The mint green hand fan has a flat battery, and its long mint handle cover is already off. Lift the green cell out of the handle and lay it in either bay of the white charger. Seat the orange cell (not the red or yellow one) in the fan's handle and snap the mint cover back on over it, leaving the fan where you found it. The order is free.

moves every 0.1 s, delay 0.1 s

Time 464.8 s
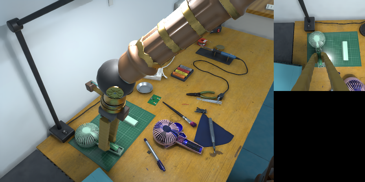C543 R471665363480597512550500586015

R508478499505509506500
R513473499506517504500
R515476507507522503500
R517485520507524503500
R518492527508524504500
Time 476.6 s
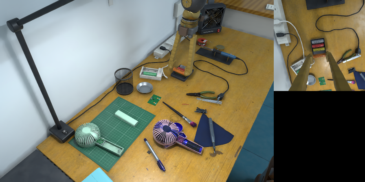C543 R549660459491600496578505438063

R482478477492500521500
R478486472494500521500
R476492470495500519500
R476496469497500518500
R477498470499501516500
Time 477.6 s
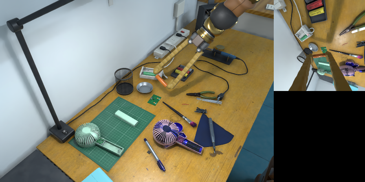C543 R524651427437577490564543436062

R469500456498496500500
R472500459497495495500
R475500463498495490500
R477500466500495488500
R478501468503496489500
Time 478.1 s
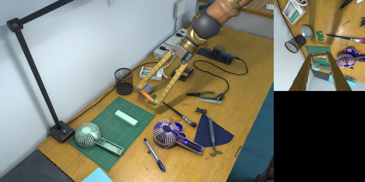C543 R509651405446582484572536440062

R479501469505497490500
R479500469507498491500
R478499470509499492500
R478499470509500493500
R478500470510501496500
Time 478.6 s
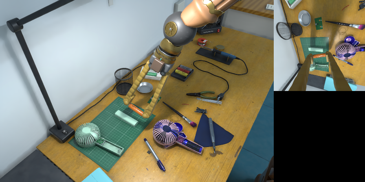C543 R496651388462592494580529447062

R478501470511501498500
R478502470511501499500
R479505471510501501500
R478507471510501502500
R480508473509501503500
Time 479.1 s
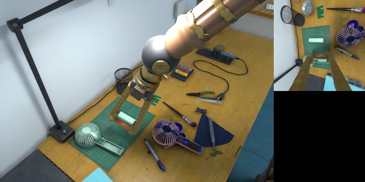C543 R484653372466593513580536452062

R484508478506501503500
R489508485503500502500
hold
hold
R500499500
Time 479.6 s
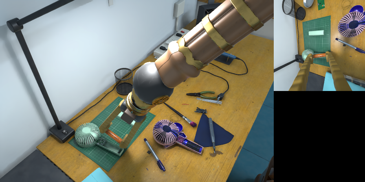C543 R478657363463591521579542455062

hold
hold
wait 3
R496504499497500494500
R492509496494500488500
R490513493491500485500
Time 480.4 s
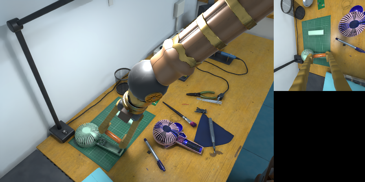C543 R476658363469593518581536454062

R491514494491500485500
R495514496492500487500
R499513498493500489521
R500508499495500493500
hold
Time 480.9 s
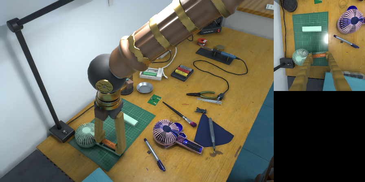C543 R473665361492600504586509450062

hold
hold
hold
hold
hold
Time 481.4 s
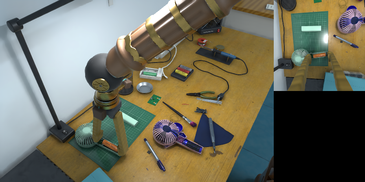C543 R474665360493600503586508450083

hold
hold
R503500500502500503500
R506501499503500505500
R505502498504500507500
R503504499505500508500
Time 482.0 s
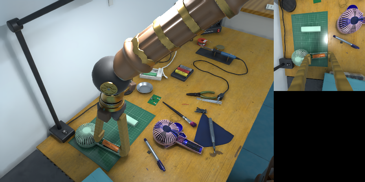C543 R475666360488599506586513451084

R501505500505500508500
R500504500504500508500
R500502500503500505500
hold
hold
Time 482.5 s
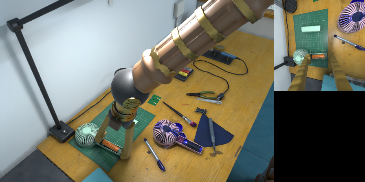C543 R475668360476596514583527452084

R500500500500500500492
hold
hold
hold
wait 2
R500500500500500500491
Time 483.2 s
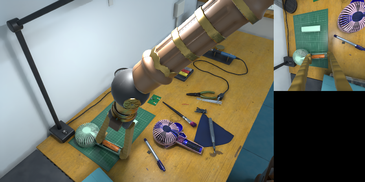C543 R475668360476596514583527452077

hold
R500500500499500499500
R501500500499500498500
R501500500499500498500
R500501500498500497504
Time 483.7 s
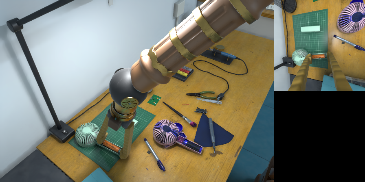C543 R476668360478597513584525452074

R500501500497500495500
R500502500497500495500
R500502500497500495500
R501502500497500495500
R501502500497500495510
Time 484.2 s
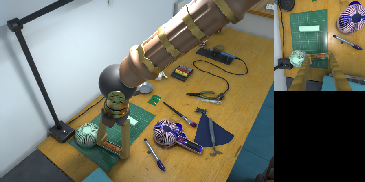C543 R476669360487599508586515451074

R501502499498500497509
hold
hold
hold
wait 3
R501491499499497501500
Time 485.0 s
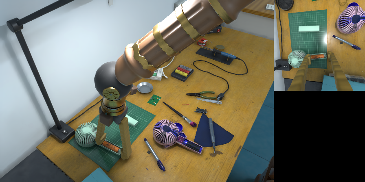C543 R476670360490599506586512451084

R502482499498493503460
R502477501498486507460
R502479503498481511460
R503481509499480513500
R505486514502481513500
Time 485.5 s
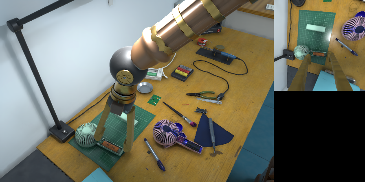C543 R477660361477597499593522472083

R505489517504482513460
R504492519507484511463
R504495520509485510500
R505496519510486509500
R505497518511488508500
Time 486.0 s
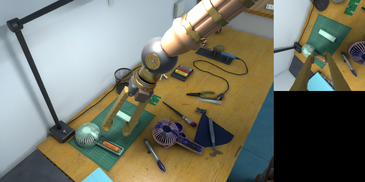C543 R479655371457590499590543505045

R504498517512489506500
R504498516512489505500
R505499518515489505500
R506499522518488505500
R504499517516489503500
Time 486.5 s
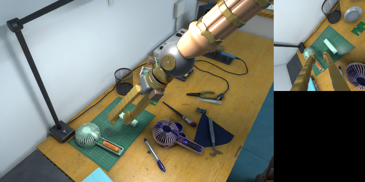C543 R482654382445583512579546540038

R503500510510494501500
R503502508506497500500
R504502507506498500500
R503501506506498499500
R502501505505499499500
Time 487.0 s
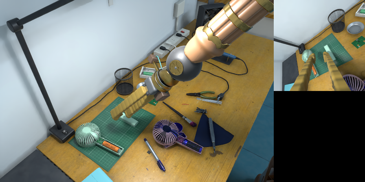C543 R483654386443580517574542552038

R501501505505499499500
R502500504506498499500
R502500505505498499500
R501499505505498500500
R501500506506497500500
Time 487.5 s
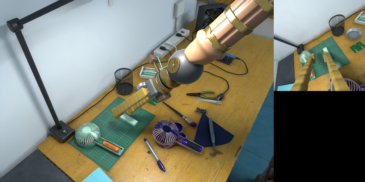C543 R484654389443579523573536558038

R503501511511495498500
R504502516517492496500
R504505515520491494500
R503511510521491492500
R503512505517492493500
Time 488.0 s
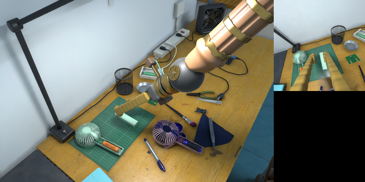C543 R485656395444575536565512575038

R502507502509496496500
hold
hold
hold
hold
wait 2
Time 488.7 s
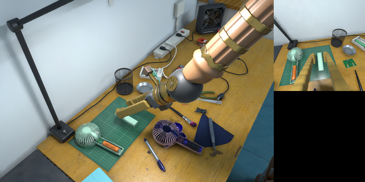C543 R486659396446573542561500579038

hold
R498509501
R497518501
R498521501500501500500
R499518501
R499514501
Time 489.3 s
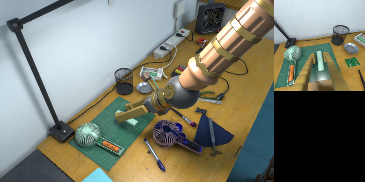C543 R485666396447573542562500578038

R500511500
R500506500
hold
R500501500500500500484
hold
hold
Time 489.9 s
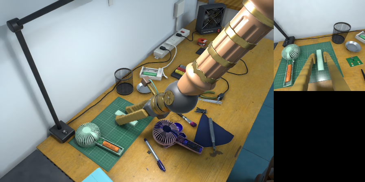C543 R485670397447573543562500578038

hold
hold
hold
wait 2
R502495499
R503487497
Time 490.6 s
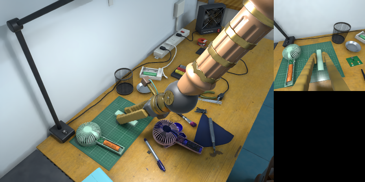C543 R485670396447573542562500578025

R504477494500499501500
R504472489
R498474478500497501500
R490481467500496500500
R484488462500495500500
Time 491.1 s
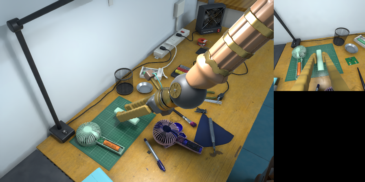C543 R485658389444572541560500580025

R481494461500494500500
R481498462499494500500
R483501464499495499500
R485503471499496499500
R489504480499497500500
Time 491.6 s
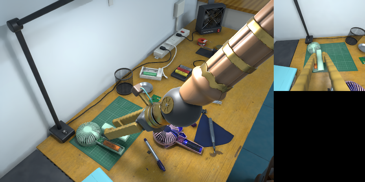C543 R476656368442573536553499585025

R494502490
hold
R500499500
hold
hold
hold
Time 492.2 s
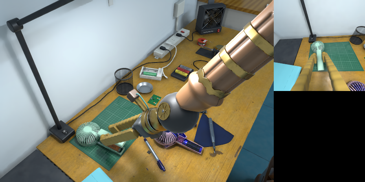C543 R473657364441573534551500586025

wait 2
R497510499
R494519498
R495519499501500501500
R498514499
R500509499501499502500
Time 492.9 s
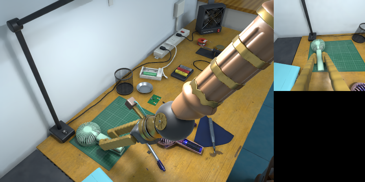C543 R471664364441573535551500586025

R500506500501499502511
hold
hold
hold
hold
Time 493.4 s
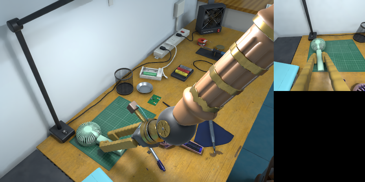C543 R471666364439571535550500587026

hold
hold
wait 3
R500491500500500500482
R500483500500500500464
R500487500
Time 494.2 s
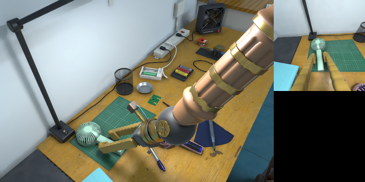C543 R471663364439571535550500587037

hold
hold
hold
hold
hold
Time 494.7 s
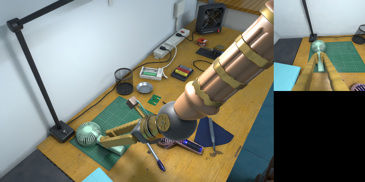C543 R471661364439571535550500587005

hold
R500500500
R500503500
R500506500
R500506500
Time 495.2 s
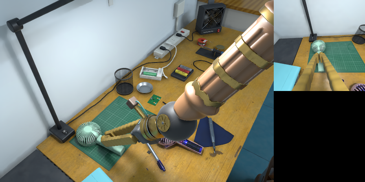C543 R471662364439571535550500587000

R501506500
R500508500
R500509500
R500509500
hold
hold
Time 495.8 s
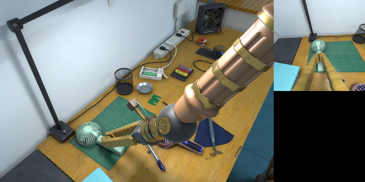C543 R471663364439571535550500587000

R500497500
R502485499500500499540
R508470495500500500540
R516461491500500500540
R522461488500500500540
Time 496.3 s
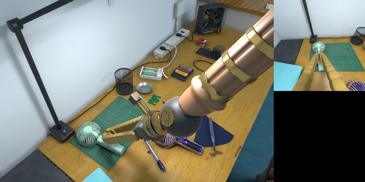C543 R474654362439571535550500587001

R523465486500501500540
R520473488500501499540
R515482492500500499540
R508491496
hold
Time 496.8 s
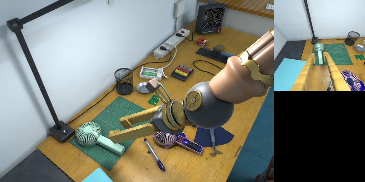C543 R484639356439571535550500586043

R500499500
hold
hold
hold
hold
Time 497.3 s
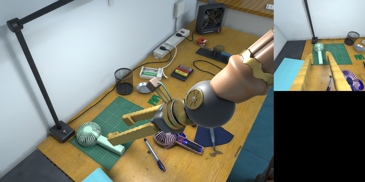C543 R484639356440571535550500586060

hold
hold
hold
hold
hold
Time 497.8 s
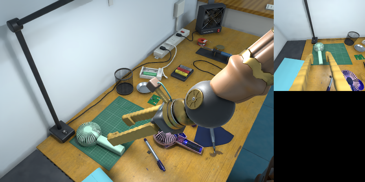C543 R484639356440571535550500586060

done
